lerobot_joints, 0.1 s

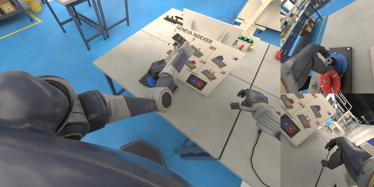R joints 71 85 -118 103 9 -35 82, 550 -328 136, 34 -9 -94, 94 2 34, 43, tips 15 18 124, 24 76 125, 6 76 125, -10 40 66, -22 39 60. L joints -33 63 49 36 -76 -104 113, 568 139 87, 0 0 -100, 33 -94 -1, 32, tips 14 -23 124, 24 -70 125, 7 -71 125, -10 -40 66, -21 -39 60. Torso joints 596. Camera 94 26 661, 45 22 -87, 43 -90 0
{"right_j1.pos": 71.4, "right_j2.pos": 85.0, "right_j3.pos": -117.6, "right_j4.pos": 102.9, "right_j5.pos": 9.2, "right_j6.pos": -35.1, "right_j7.pos": 82.4, "right_grip.pos": 45, "right_thumb_x.pos": 15.4, "right_thumb_y.pos": 17.8, "right_thumb_z.pos": 124.0, "right_index_x.pos": 23.6, "right_index_y.pos": 76.3, "right_index_z.pos": 124.8, "right_middle_x.pos": 6.0, "right_middle_y.pos": 76.0, "right_middle_z.pos": 124.8, "right_ring_x.pos": -10.3, "right_ring_y.pos": 40.3, "right_ring_z.pos": 66.4, "right_little_x.pos": -21.6, "right_little_y.pos": 38.7, "right_little_z.pos": 59.9, "left_j1.pos": -33.4, "left_j2.pos": 63.0, "left_j3.pos": 48.8, "left_j4.pos": 35.6, "left_j5.pos": -76.0, "left_j6.pos": -104.4, "left_j7.pos": 112.8, "left_grip.pos": 33, "left_thumb_x.pos": 14.4, "left_thumb_y.pos": -23.3, "left_thumb_z.pos": 124.4, "left_index_x.pos": 23.6, "left_index_y.pos": -70.1, "left_index_z.pos": 125.3, "left_middle_x.pos": 6.7, "left_middle_y.pos": -70.6, "left_middle_z.pos": 125.0, "left_ring_x.pos": -10.1, "left_ring_y.pos": -40.1, "left_ring_z.pos": 65.9, "left_little_x.pos": -21.2, "left_little_y.pos": -38.9, "left_little_z.pos": 59.8, "t1.pos": 596.2}

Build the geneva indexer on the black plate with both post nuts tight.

{"right_j1.pos": 71.3, "right_j2.pos": 85.0, "right_j3.pos": -117.6, "right_j4.pos": 102.8, "right_j5.pos": 9.2, "right_j6.pos": -35.1, "right_j7.pos": 82.4, "right_grip.pos": 45, "right_thumb_x.pos": 15.5, "right_thumb_y.pos": 18.5, "right_thumb_z.pos": 124.0, "right_index_x.pos": 23.5, "right_index_y.pos": 75.6, "right_index_z.pos": 124.8, "right_middle_x.pos": 5.9, "right_middle_y.pos": 76.0, "right_middle_z.pos": 124.8, "right_ring_x.pos": -10.4, "right_ring_y.pos": 40.4, "right_ring_z.pos": 66.4, "right_little_x.pos": -21.4, "right_little_y.pos": 38.6, "right_little_z.pos": 59.9, "left_j1.pos": -33.4, "left_j2.pos": 63.0, "left_j3.pos": 48.8, "left_j4.pos": 35.7, "left_j5.pos": -76.0, "left_j6.pos": -104.3, "left_j7.pos": 112.7, "left_grip.pos": 23, "left_thumb_x.pos": 15.4, "left_thumb_y.pos": -28.2, "left_thumb_z.pos": 124.4, "left_index_x.pos": 23.6, "left_index_y.pos": -65.7, "left_index_z.pos": 125.3, "left_middle_x.pos": 6.7, "left_middle_y.pos": -66.6, "left_middle_z.pos": 125.0, "left_ring_x.pos": -10.2, "left_ring_y.pos": -40.1, "left_ring_z.pos": 65.9, "left_little_x.pos": -20.9, "left_little_y.pos": -38.8, "left_little_z.pos": 59.9, "t1.pos": 596.2}
